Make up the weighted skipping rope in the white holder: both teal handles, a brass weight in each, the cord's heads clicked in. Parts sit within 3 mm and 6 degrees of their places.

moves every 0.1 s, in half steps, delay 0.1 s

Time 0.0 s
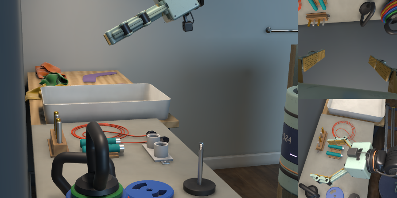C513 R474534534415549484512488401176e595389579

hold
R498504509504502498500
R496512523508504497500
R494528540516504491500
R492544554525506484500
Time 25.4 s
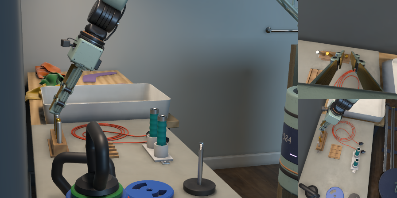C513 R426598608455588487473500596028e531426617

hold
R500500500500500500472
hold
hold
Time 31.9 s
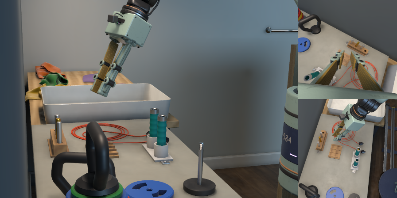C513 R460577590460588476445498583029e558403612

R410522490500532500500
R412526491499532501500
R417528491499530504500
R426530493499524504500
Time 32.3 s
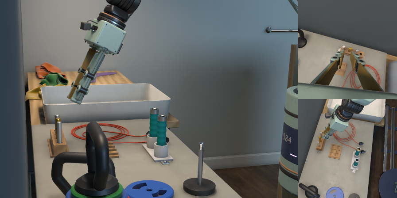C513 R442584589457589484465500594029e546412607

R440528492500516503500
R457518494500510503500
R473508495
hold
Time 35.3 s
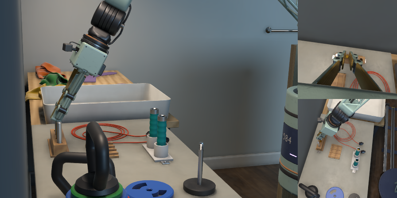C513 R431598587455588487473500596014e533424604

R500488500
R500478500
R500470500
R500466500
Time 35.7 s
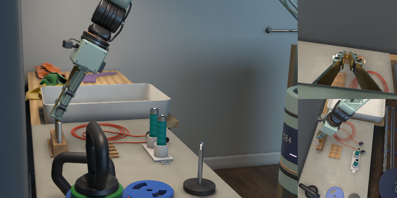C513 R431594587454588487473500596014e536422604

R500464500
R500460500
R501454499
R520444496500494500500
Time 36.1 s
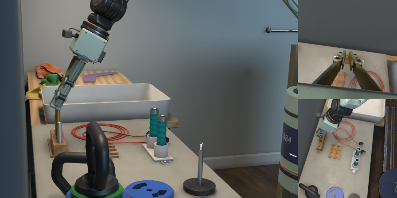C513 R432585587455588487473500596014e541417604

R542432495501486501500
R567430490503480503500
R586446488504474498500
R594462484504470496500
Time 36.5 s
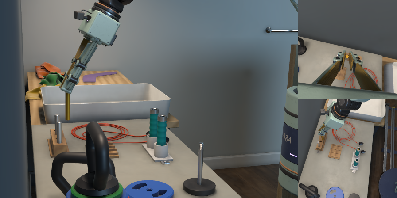C513 R444571585455588483460497592014e556405606

R598468486501470493500
R601472485500468494500
R601474485500468494500
R602476484501468496500
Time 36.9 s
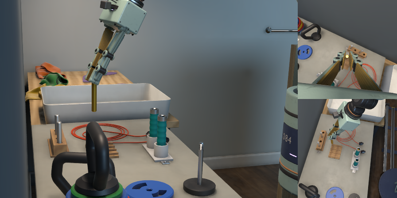C513 R466564582461589475440496580014e571395608

R604482482500468494500
R604484482498468496500
R604486485497468497500
R602490484497468497500
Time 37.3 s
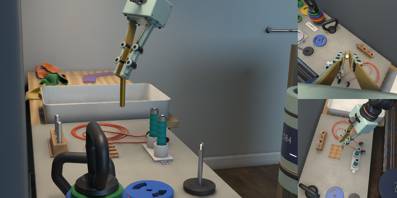C513 R488560578467589467424496565014e584389610

R601494483496468496500
R594500484496472496500
R577506488496476496500
R553512491497482495500
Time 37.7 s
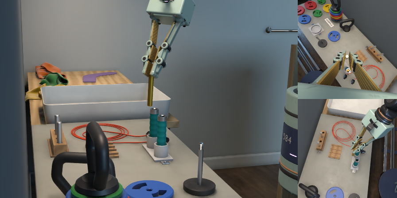C513 R508559575474588459413497548014e593385612

R532516494498490493500
R515514498
R504506498499498499500
hold
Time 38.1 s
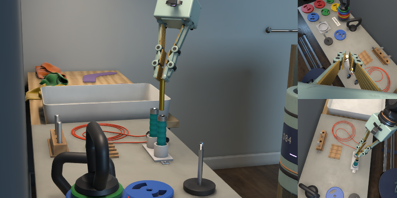C513 R512561574479588457410500544014e591386613

hold
R500514500501500499500
R501528499
R500536497
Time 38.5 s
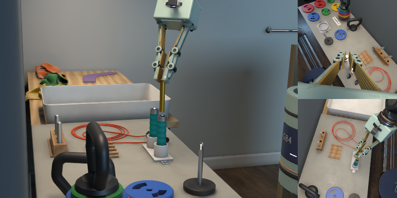C513 R512565574480588457410500544014e588387612

R501536499
R500552500
R499568501
R501570501
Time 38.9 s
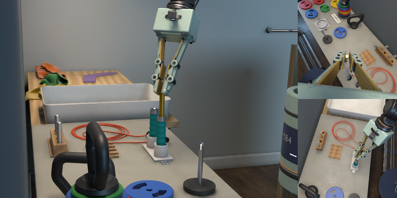C513 R512576574479588457410500544014e576393612

R501558501
R501540501
R501526499503502500511
R501512499
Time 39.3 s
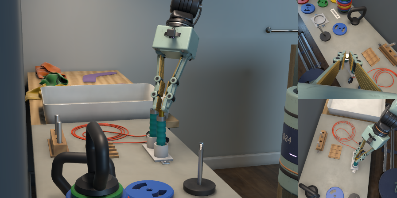C513 R512586574479588457410500544014e565399611

R500502500500500500500
R501500501
hold
hold
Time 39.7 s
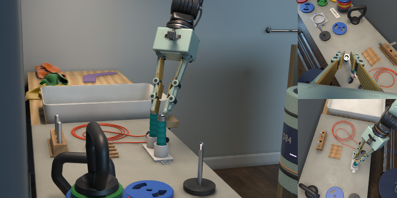C513 R512586574479588457410500544026e564399611

hold
hold
R499480501501500501500
R498456506500502503500
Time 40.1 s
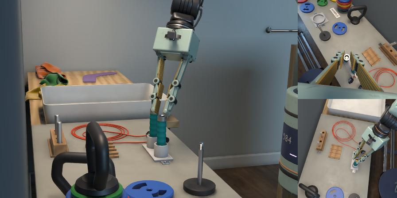C513 R512585574479588458410500544026e566398611

R498430517500506506500
R496420529500510506500
R502434540501514499500
R503462548502518489509
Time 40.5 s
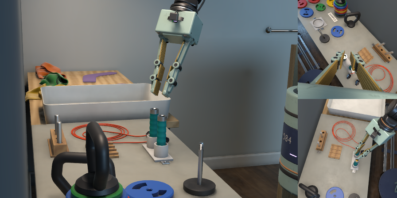C513 R512569580474588460414497551026e584389614

R501494547504520480500
R506514545507518477500
R504530544511518478500
R506540545514518478500
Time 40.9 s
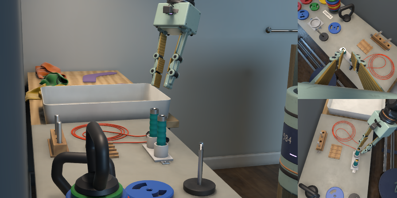C513 R513571590482593467422507563035e585389616

R507550541516518476500
R505558539518518476500
R502568540521518476500
R504576538523518477500
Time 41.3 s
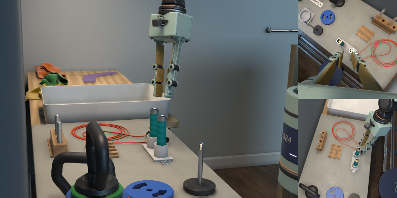C513 R514582599495598479433513573035e572394616

R499588537523516480500
R498594533524514482500
R493590523519510485500
R491580513515506489500
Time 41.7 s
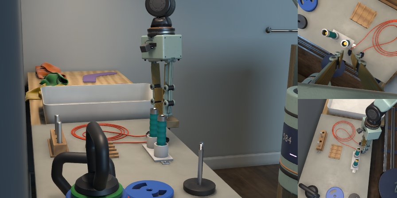C513 R513601606508599492443511581035e552407613

R492560506511504494500
R493538499505502497500
R496518499503500500500
hold
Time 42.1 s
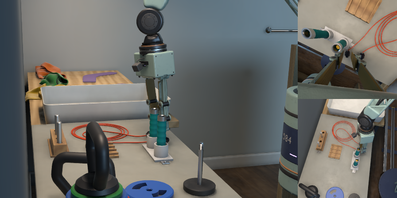C513 R512610607512599496445509583035e542415611

hold
hold
R503516500
R504530498
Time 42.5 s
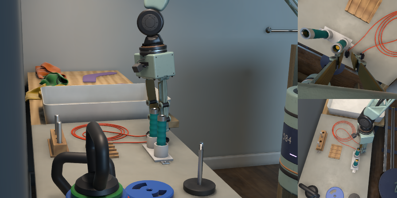C513 R512611606511599497445509583035e542416610

R504536498500498500500
R504532498
R503528500
R503520500
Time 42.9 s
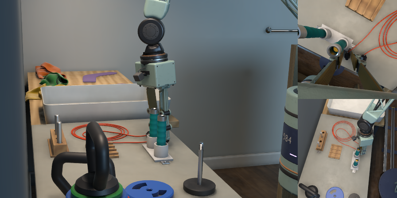C513 R513619606511599497444509582035e536421610

R503508500
hold
hold
R500500500500500500465
hold
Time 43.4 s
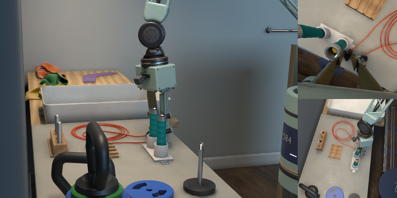C513 R513620606511599497444509582035e535422610

hold
hold
hold
hold
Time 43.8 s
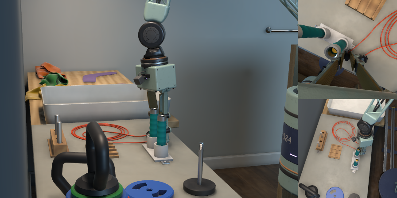C513 R513620606511599497444509582024e535422610

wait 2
R496482502
R489464506500504503500
R473450516501512511500
R455448524500520518500
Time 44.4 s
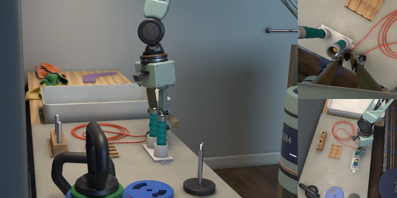C513 R511615607509600497446507584024e541417611

R456452520500526521500
R464458511499528523500
R472464502500530524500
R479468500500530521500
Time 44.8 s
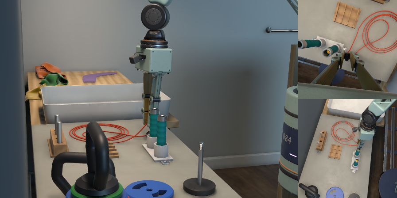C513 R502605611493600496463501593024e550409614

R486480498501522514500
R493490499501510508500
R497494497499506504500
R497494497499506504500
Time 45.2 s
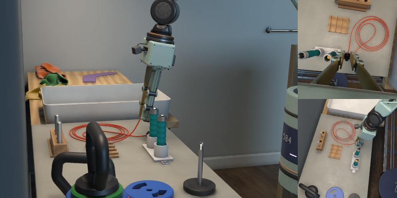C513 R500601610482598498476498597024e554406613

R497494497500506503500
R497496497500506503500
R497494497500506506500
R496494496500506506500
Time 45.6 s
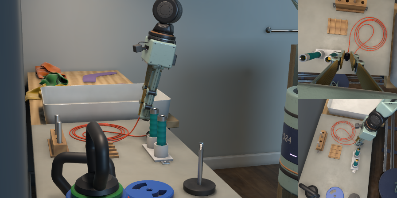C513 R499599610480598499481498598024e556405612

R499496499499506504500
R496490499502512507500
R491482495502522513500
R492478491503528518500
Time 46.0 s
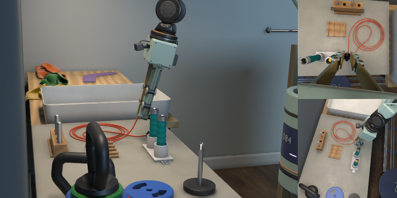C513 R498597609474597500489497599024e558403610

R495480488504528520500
R495478485503530521500
R495478482504530522500
R494480479506530524500
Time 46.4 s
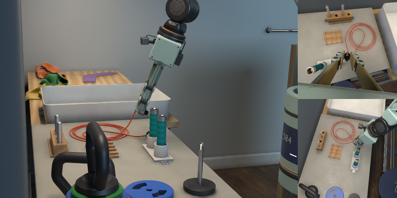C513 R497592606461592509513495599024e562401601

R499480477506528524500
R500480476507528525500
R501482474509526526500
R503482473510526528500
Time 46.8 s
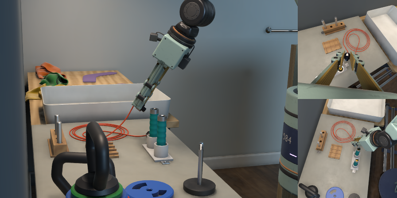C513 R496588601449583523534496594024e563403587

R507484471512524526500
R507484468513524528500
R507486468516522530500
R508488467517520532500
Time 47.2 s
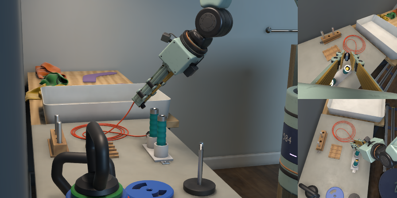C513 R498584595439569538551498586024e562409566

R512488465517518532500
R512490465517516532500
R513492464519514533500
R515492462520514534500
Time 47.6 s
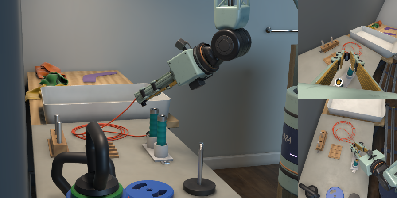C513 R500581588431549553562502578024e560423541

R519494461522512533500
R522496460522510533500
R528498456520506534500
R537504452522502530500
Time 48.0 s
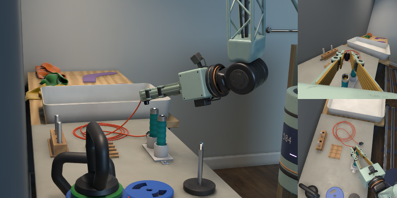C513 R505579580427524564567506574024e560444516

R547514453521494516500
R547522462517490502500
R536522481511492496500
R520518496507496495500
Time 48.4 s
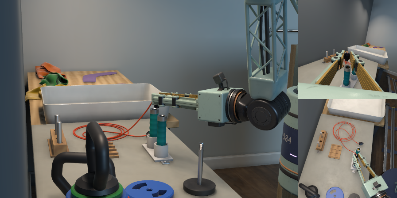C513 R515581571422508562563503578024e567460498

R507510501
hold
hold
R500502500
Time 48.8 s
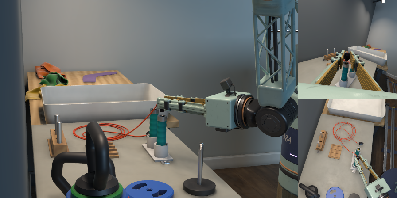C513 R516583571422508562562500578024e567461497

hold
hold
R501502499
hold
R500502500501500499500
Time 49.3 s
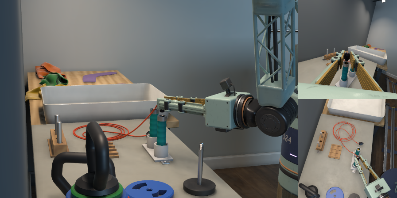C513 R516583571422508562562500578024e567462496

hold
hold
R499508501
R499518501
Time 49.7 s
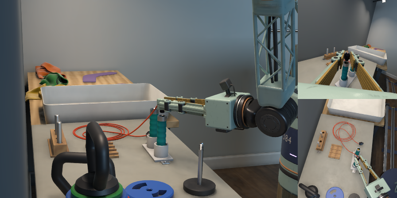C513 R516584571422508562562499578024e567462496

R499520501
R500518500
R500516500
R500516500
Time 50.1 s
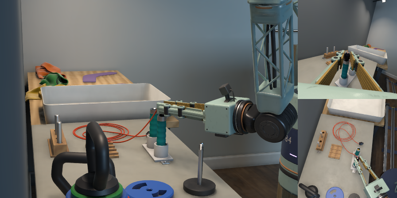C513 R516588571422507562562499578024e565467494

R500518500
R499518499
hold
hold
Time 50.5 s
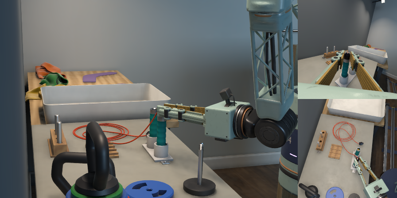C513 R516589571422506562562500578024e565470493

R499502501
R499492501
hold
R500494500
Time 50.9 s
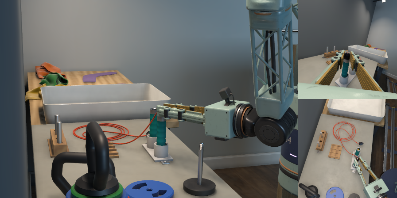C513 R516588571422508562562499578024e565467495

hold
hold
hold
R500502500
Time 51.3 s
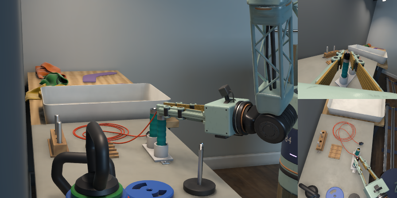C513 R516588571422508562562499578024e565466495

R500504500500500503511
R500504500
hold
hold
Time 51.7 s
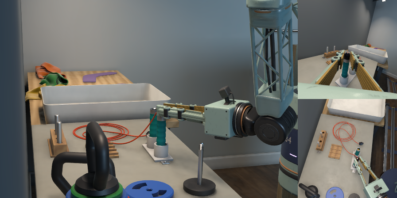C513 R516589571422507562562500578029e565468494

hold
hold
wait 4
R500498500
hold
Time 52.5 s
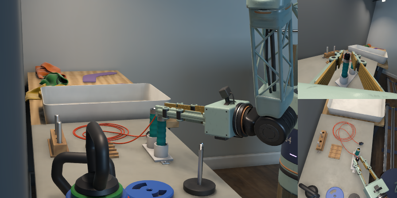C513 R516589571422507562562500578035e565468494

hold
hold
R513496488
R524486476
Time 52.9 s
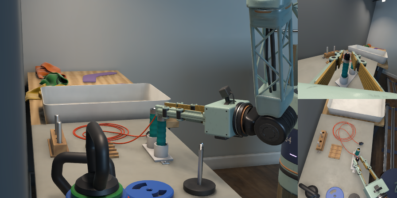C513 R517588570422507562562500578035e566468493

R512462465490502505500
R481440467481504510500
R453434490475510510500
R434448517476510506500
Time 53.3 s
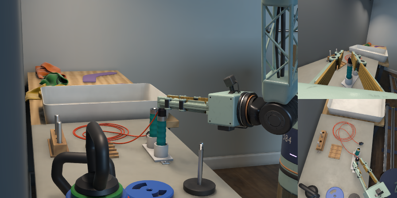C513 R515577565424511564565512575035e572451501

R440476535478502491500
R457496539479492479500
R471506539480486471500
R475512537481484470500
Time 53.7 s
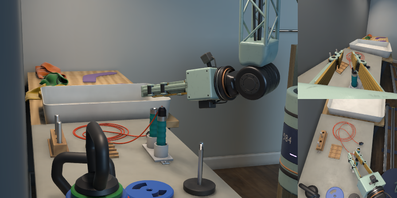C513 R504575572426530560566515574035e567431522

R481514537481484470500
R482516535480484469500
R484516534480484469500
R485516535480482469500
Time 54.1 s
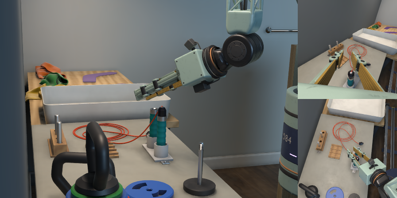C513 R500578580429553546560512579035e566416546

R485518535480482469500
R487518536481482470500
R488520532484480470500
R489520533486480471500
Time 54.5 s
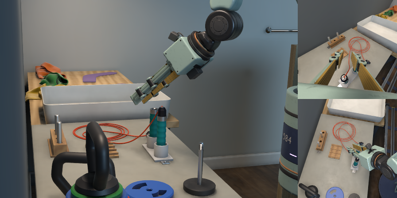C513 R497583587437572530551509585035e566405570

R488520535486478471500
R488520535488474471500
R491522535490474472500
R492522533491474474500
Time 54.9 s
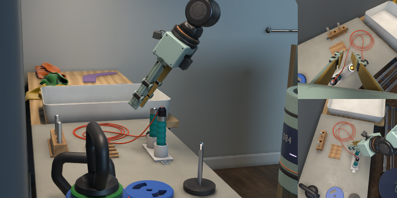C513 R495588595450586514537507593035e565401591

R492522533494472473500
R493520532496470475500
R495520530499470477500
R496520529500470479500
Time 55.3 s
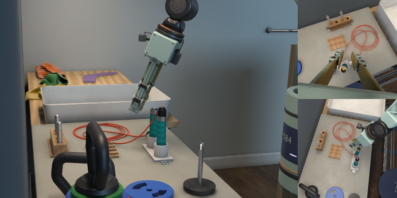C513 R494592602465594502517504599035e561401604

R497514519499478486500
R498510509499488492500
R502506504501494496500
R501506508501494496500
